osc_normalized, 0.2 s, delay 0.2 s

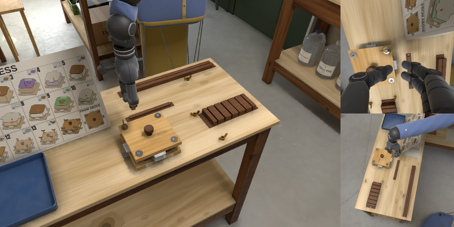R 860 -292 1001, 0 0 -100, -100 -9 0, 21, tips 0 -23 176, 15 20 177, -15 21 177. Base. Camera 1571 -300 1626, -70 14 -70, 20 98 0

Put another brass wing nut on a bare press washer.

[-0.027, 0.184, -0.010, -0.004, 0.001, 0.387, 0.69, 0.000, 0.000, 0.000, 0.000, 0.000, 0.000, 0.000, 0.000, 0.000, 0.000, 0.000, 0.000]
